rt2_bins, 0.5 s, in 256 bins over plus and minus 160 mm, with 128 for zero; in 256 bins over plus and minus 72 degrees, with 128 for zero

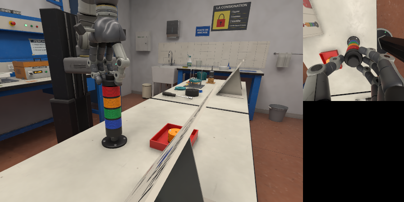R 351 -371 1108, 0 0 -100, -87 49 0, 53, tips 0 -39 175, 30 22 178, 0 37 178, -30 21 178. Base. Camera 589 -864 1191, -19 94 -29, 98 20 1

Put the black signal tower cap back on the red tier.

0 128 128 128 128 128 127 149 128 118 129 128 135 129 128 135 129 128 135 129 128 128 128
